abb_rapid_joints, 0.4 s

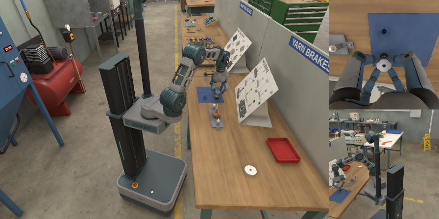R joints 15 -80 30 85 1 65 -1, 403 354 68, 0 -1 -100, 41 91 -1, 35, tips 0 -27 157, 27 0 157, 0 27 157, -28 0 157. Torso joints 579. Base. Camera 561 -870 827, -34 72 -61, 92 40 -4
MoveAbsJ [14.7,-80.4,29.9,85.4,1.0,64.9,-1.1], vmax, fine, tool0;
g_MoveTo 35.5;
Set_thumb [0.0,-27.3,156.8];
Set_index [26.9,0.0,156.8];
Set_middle [0.0,27.2,157.1];
Set_ring [-27.7,0.0,157.0];
Set_torso [578.7];
Set_base [0.0,0.0,0.0];

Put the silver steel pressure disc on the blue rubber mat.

MoveAbsJ [15.6,-80.7,31.8,87.4,-0.3,60.6,-0.5], vmax, fine, tool0;
g_MoveTo 21.0;
Set_thumb [0.0,-19.2,153.8];
Set_index [13.9,0.0,151.3];
Set_middle [0.0,13.6,151.2];
Set_ring [-15.1,0.0,151.7];
